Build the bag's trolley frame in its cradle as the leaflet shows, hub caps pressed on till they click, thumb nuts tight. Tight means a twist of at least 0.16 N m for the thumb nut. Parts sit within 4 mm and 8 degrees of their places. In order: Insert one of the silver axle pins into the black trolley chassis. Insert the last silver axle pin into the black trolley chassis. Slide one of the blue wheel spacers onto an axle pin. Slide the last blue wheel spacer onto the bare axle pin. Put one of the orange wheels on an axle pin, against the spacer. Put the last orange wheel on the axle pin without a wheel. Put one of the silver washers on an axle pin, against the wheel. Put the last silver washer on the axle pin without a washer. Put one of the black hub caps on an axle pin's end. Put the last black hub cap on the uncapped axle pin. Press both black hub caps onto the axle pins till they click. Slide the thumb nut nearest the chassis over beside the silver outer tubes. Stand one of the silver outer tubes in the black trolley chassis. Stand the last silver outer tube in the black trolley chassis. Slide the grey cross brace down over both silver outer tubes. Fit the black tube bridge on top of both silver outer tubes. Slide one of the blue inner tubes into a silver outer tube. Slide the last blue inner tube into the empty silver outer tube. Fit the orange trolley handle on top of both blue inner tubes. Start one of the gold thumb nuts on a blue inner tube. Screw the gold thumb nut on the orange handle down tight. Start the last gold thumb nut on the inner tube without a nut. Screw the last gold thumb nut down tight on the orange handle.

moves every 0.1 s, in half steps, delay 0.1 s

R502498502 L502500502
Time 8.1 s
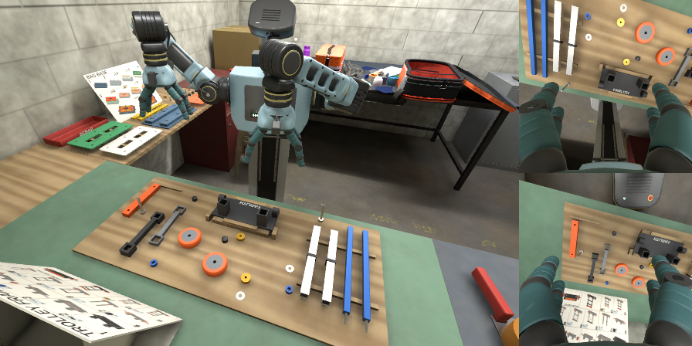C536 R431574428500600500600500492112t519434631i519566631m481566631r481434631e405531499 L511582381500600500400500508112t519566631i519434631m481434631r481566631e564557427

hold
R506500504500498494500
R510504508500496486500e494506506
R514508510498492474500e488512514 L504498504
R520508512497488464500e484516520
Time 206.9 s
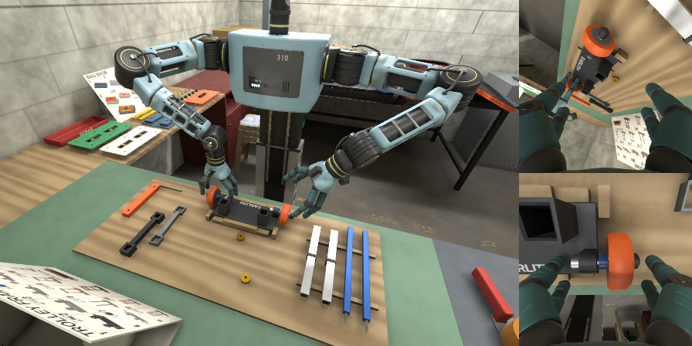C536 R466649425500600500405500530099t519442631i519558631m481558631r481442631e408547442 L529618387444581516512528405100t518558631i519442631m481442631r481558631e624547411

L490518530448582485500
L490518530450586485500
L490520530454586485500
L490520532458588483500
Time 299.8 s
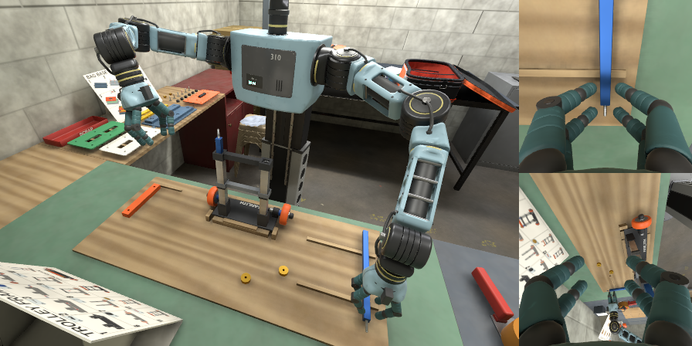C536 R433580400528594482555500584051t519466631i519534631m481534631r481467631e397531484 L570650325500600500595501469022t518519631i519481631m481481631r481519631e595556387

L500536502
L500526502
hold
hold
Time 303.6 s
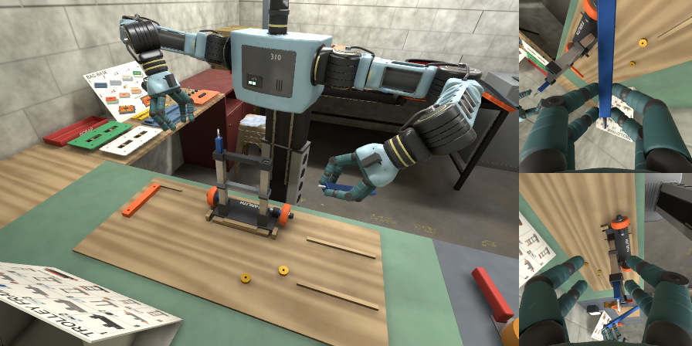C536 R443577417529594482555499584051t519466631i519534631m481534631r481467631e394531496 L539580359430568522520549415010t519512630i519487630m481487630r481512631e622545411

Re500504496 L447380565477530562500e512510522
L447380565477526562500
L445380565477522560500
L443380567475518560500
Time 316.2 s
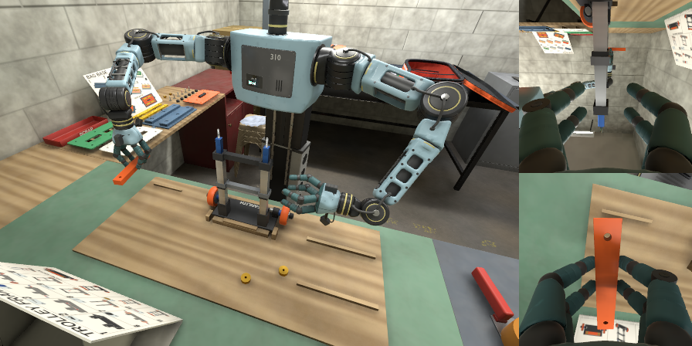C536 R396618429500600499600500492022t518483630i519521630m481520631r481482631e392542503 L524612385406500535465500406052t519534631i519466631m481466631r481534631e613554400

R504344500502456500500e504456510
R508344500502454500500e506454500
R518346498502454500500e508452492
R532350494502452500500e510452480
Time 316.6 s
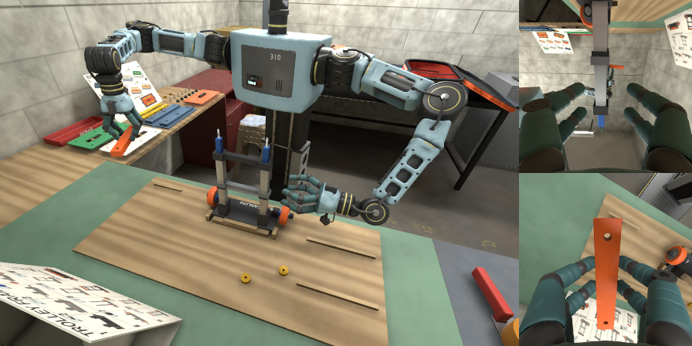C536 R396592429500600499599500517022t518483630i519521630m481520631r481482631e393535506 L524612385406500535465500406052t519534631i519466631m481466631r481534631e613554400

R552356487502452500500
R570366483500450498500
R592382479500450498500
R610400474500450498500
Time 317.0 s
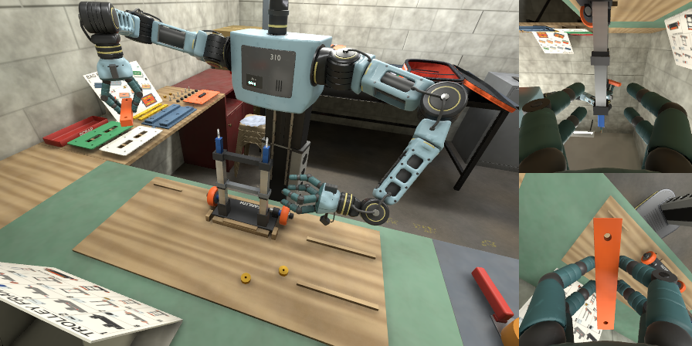C536 R405568426500600500590500544022t518483630i519521630m481520631r481482631e395527503 L524612385406500535465500406052t519534631i519466631m481466631r481534631e613554400

R628422472502450500500e527448434
R638442468502452498500e533450428
R646460468500452498500e537456423
R650476466500454498500e543464417
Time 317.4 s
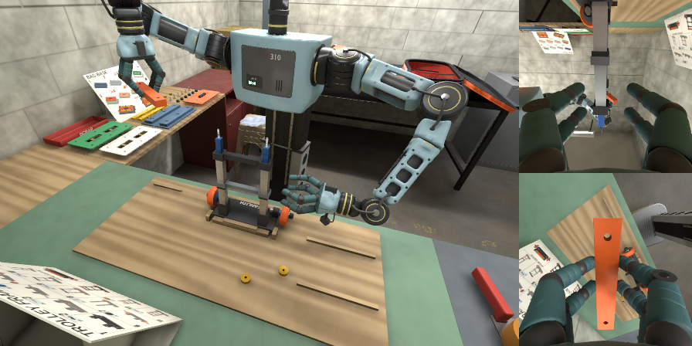C536 R426555421500600500574500567022t518483630i519521630m481520631r481482631e399519492 L524612385406500535465500406052t519534631i519466631m481466631r481534631e613554400

R652488466500454498500e549470413
R654498466500456498500e557474409
R654504466500460498500e563478409
R654510466498462496500e571482409
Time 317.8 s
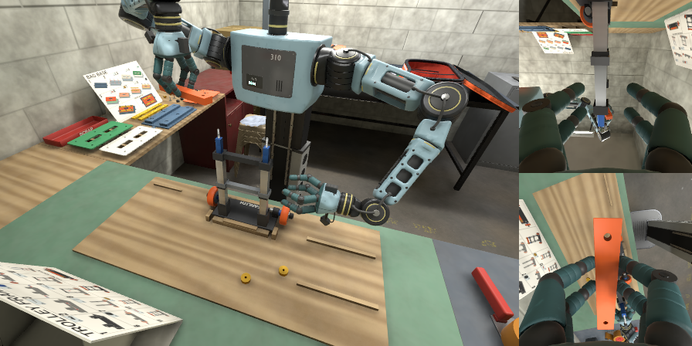C536 R451553415499600501554500584022t518483630i519521630m481520631r481482631e407513478 L524612385406500535465500406052t519534631i519466631m481466631r481534631e613554400

R652518468498466496500e579490411
R648530468498468496500e583498415
R630550474498474498500e575510425
R604568481498480498500e559520437
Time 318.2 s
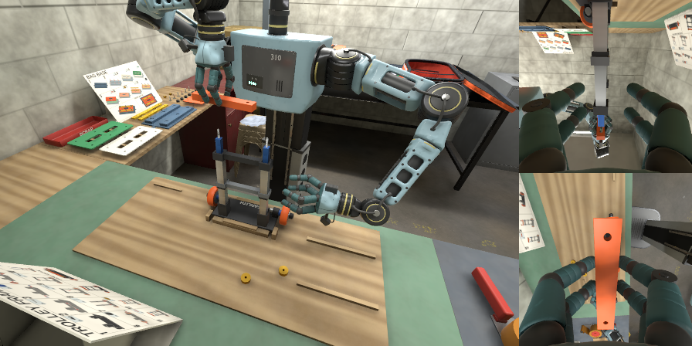C536 R476557409500600501536500593022t518483630i519521630m481520631r481482631e419510463 L524612385406500535465500406052t519534631i519466631m481466631r481534631e613554400

R564574489498488496500e533526458
R532566498e512524476
R510544502
R502522504t500513495i500476490m500475489
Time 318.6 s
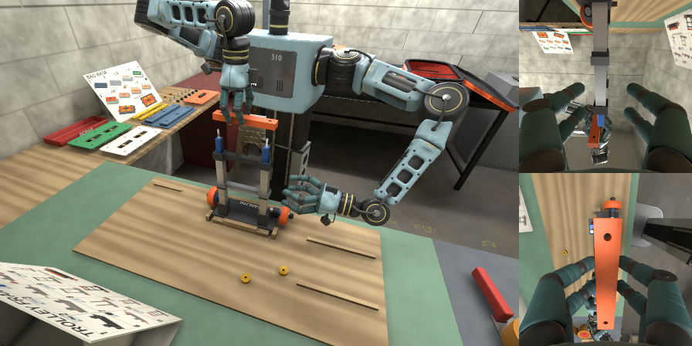C536 R487568406500600500530500595022t518483630i519521630m481520631r481482631e427514455 L524612385406500535465500406052t519534631i519466631m481466631r481534631e613554400

hold
R500500504500500500500
hold
hold
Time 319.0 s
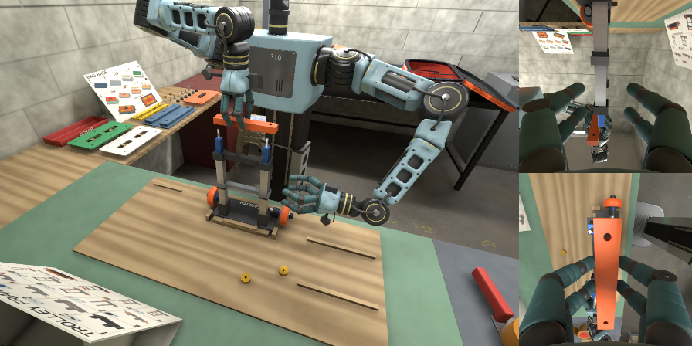C536 R487570406501600500530500595022t518483630i519521630m481520631r481482631e427515454 L524612385406500535465500406052t519534631i519466631m481466631r481534631e613554400

R494502492
R490504482
R488506474502500500500
R488506476
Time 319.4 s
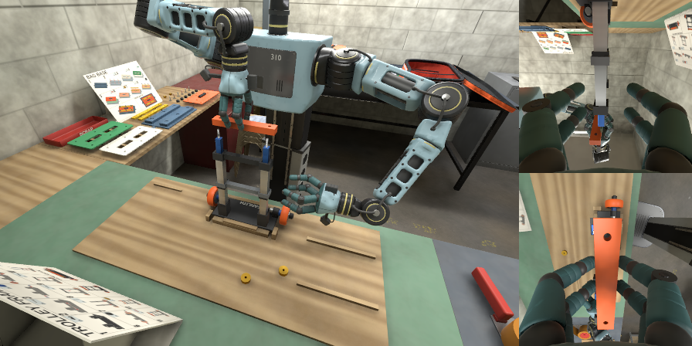C536 R486570404501600500530499595022t518483630i519521630m481520631r481482631e427515454 L524612385406500535465500406052t519534631i519466631m481466631r481534631e613554400

R492504484
R496500494500500498500
hold
hold
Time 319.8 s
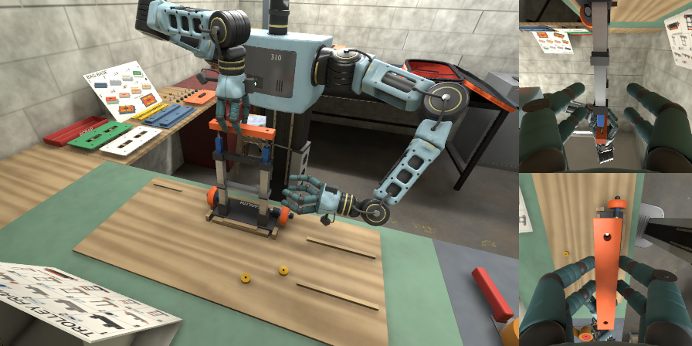C536 R485571401501600502530498596022t518483630i519521630m481520631r481482631e428517452 L524612385406500535465500406052t519534631i519466631m481466631r481534631e613554400

hold
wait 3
R498500506
hold
hold
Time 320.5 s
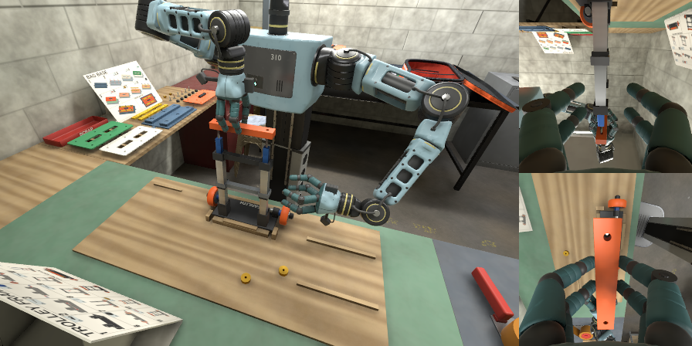C536 R485571401501600501530498596022t518483630i519521630m481520631r481482631e427517452 L524612385406500535465500406052t519534631i519466631m481466631r481534631e613554400

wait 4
R500500504
R500504504
R498510504
R498512502
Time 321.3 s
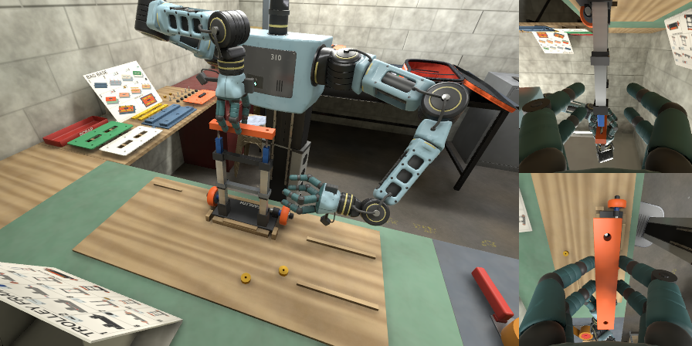C536 R485572401501600501530498596022t518483630i519521630m481520631r481482631e427517452 L524612385406500535465500406052t519534631i519466631m481466631r481534631e613554400

R498514502
R500514502
R500514504
R500512504
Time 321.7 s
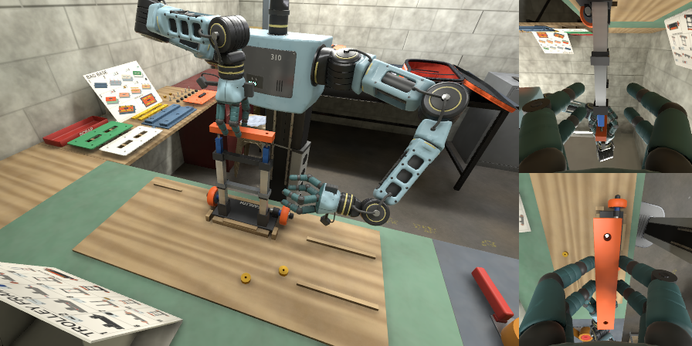C536 R485574401501600502530498596022t518483630i519521630m481520631r481482631e427518452 L524612385406500535465500406052t519534631i519466631m481466631r481534631e613554400

R498512504
R498512504
R498514504e504500498
R500514504
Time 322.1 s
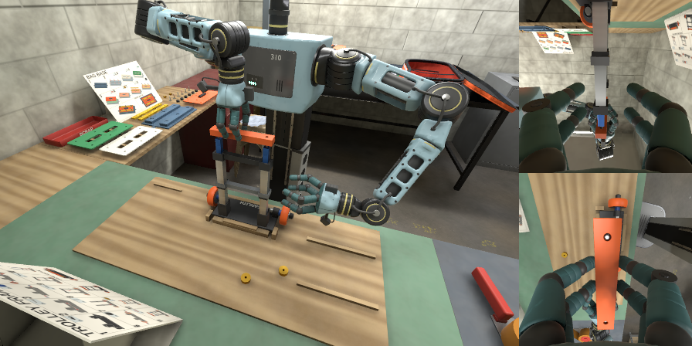C536 R485577401501600501530498596022t518483630i519521630m481520631r481482631e427519452 L524612385406500535465500406052t519534631i519466631m481466631r481534631e613554400

R500512504
R500508502
R498506502
hold
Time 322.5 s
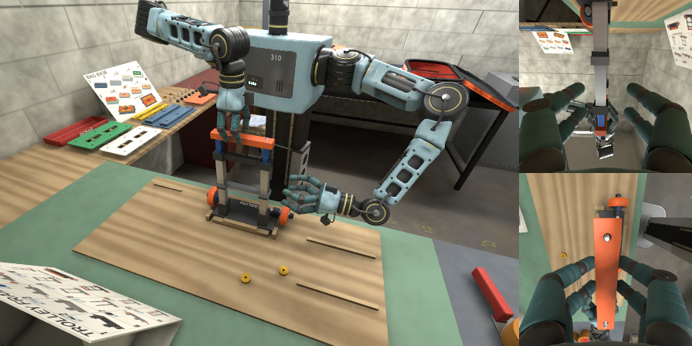C536 R485579401501600502530498596022t518483630i519521630m481520631r481482631e427519452 L524612385406500535465500406052t519534631i519466631m481466631r481534631e613554400

R498500504
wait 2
Rt500507498i499486495m499485495r499513495
Rt500501500i500499500m500499500r500501500
Rt500498500i500502500m500502500r500498500
Rt500496500i500504500m500504500r500496500
Rt500492500i500507500m500507500r500492500
